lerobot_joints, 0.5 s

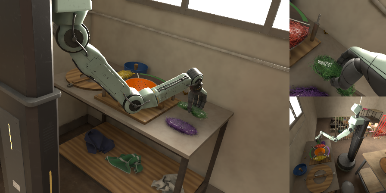R joints 30 36 78 16 -81 -26, 721 -284 85, -1 0 -100, 100 -3 -1, 45, tips 20 23 148, 27 88 150, 5 87 150, -16 83 146. Torso joints 562. Base. Camera -555 -754 777, 76 48 -45, 58 -80 13
{"j1.pos": 29.9, "j2.pos": 36.4, "j3.pos": 77.6, "j4.pos": 16.3, "j5.pos": -81.1, "j6.pos": -26.0, "grip.pos": 39, "thumb_x.pos": 19.6, "thumb_y.pos": 23.0, "thumb_z.pos": 148.3, "index_x.pos": 27.1, "index_y.pos": 87.7, "index_z.pos": 150.1, "middle_x.pos": 5.2, "middle_y.pos": 87.0, "middle_z.pos": 149.6, "ring_x.pos": -16.5, "ring_y.pos": 82.8, "ring_z.pos": 145.9, "t1.pos": 561.9, "forward.pos": 0.0, "left.pos": 0.0, "turn_left.pos": 0.0}

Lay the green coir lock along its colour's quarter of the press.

{"j1.pos": 28.8, "j2.pos": 38.3, "j3.pos": 81.6, "j4.pos": 15.5, "j5.pos": -86.7, "j6.pos": -23.3, "grip.pos": 38, "thumb_x.pos": 19.7, "thumb_y.pos": 23.9, "thumb_z.pos": 148.2, "index_x.pos": 27.1, "index_y.pos": 87.5, "index_z.pos": 149.8, "middle_x.pos": 5.2, "middle_y.pos": 87.1, "middle_z.pos": 149.6, "ring_x.pos": -16.5, "ring_y.pos": 83.0, "ring_z.pos": 145.8, "t1.pos": 561.9, "forward.pos": 0.2, "left.pos": 0.0, "turn_left.pos": 0.0}
